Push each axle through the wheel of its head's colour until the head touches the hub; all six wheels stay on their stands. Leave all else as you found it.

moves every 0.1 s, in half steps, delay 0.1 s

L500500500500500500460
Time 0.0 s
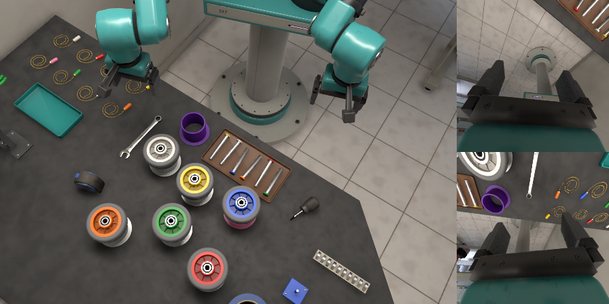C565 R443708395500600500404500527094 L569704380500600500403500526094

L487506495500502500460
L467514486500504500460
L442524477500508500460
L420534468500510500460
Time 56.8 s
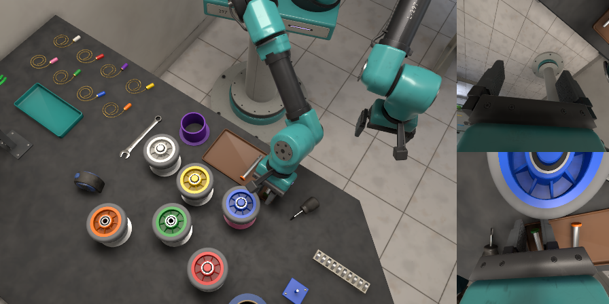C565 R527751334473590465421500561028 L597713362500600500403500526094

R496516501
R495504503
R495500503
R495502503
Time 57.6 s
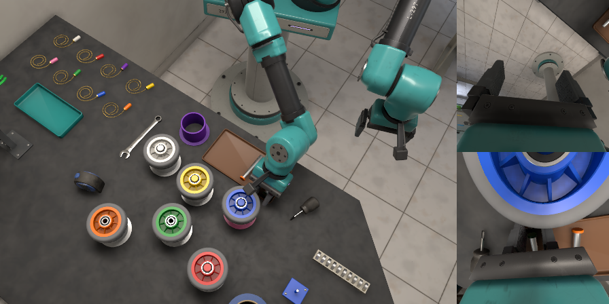C565 R525755335474590464419500559028 L597713363500600500403500526094

hold
R500506500502500500497
hold
hold
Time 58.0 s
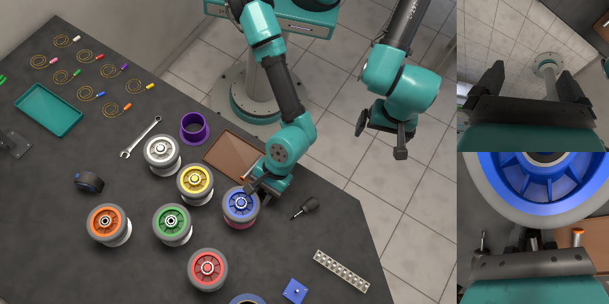C565 R525755335475590465419500559025 L597713363500600500403500526094

R500504502500500502497
hold
R498506502500500500497
R498504500
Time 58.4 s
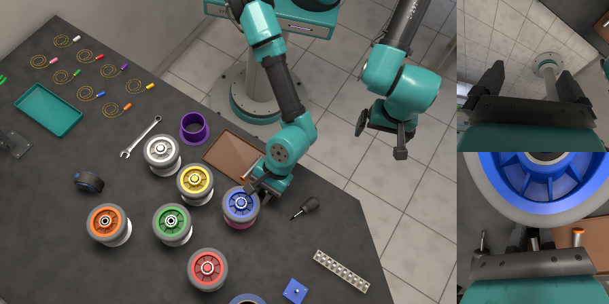C565 R525755335474590464419500559020 L597713362500600500403500526094

R498504500502500502497
hold
R500504500500500500500
hold
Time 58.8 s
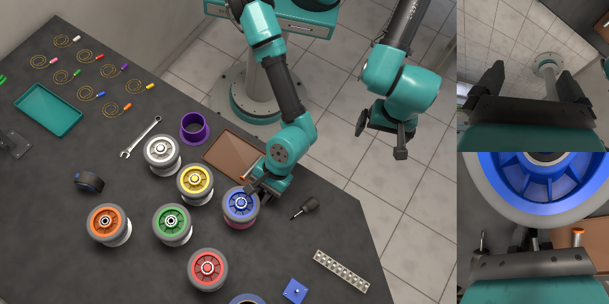C565 R525755335474590465419500559018 L597713363500600500403500526094

hold
R500486502
R500464502496500503500
R505438505491500506500
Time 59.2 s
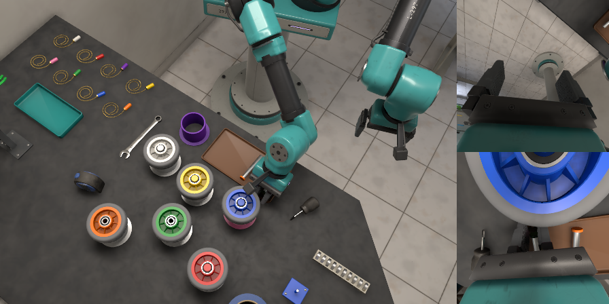C565 R525753335474590464419500559018 L597713362500600500403500526094

R506424507488500511500
R506412507486498511500
R501412506486496509500
R496408503489488506500
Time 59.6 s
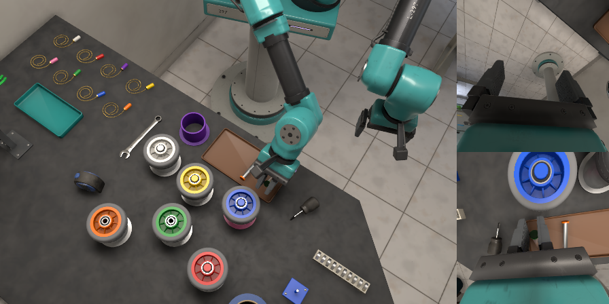C565 R526734336467583454418500558018 L597713362500600500403500526094

R489406496493482504500
R484404491496476503500
R482410490498474500500
R483428489500480500500
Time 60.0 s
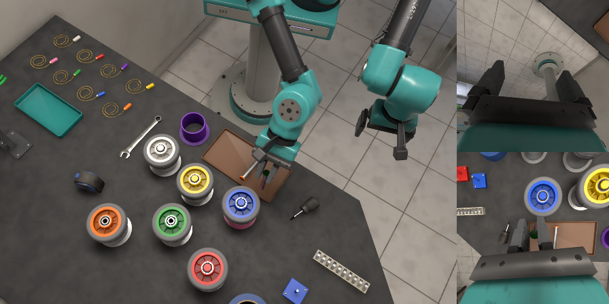C565 R523714335474580446410500544018 L597713362500600500403500526094

R488448492500486500500
R495474497500492500500
hold
L500500500
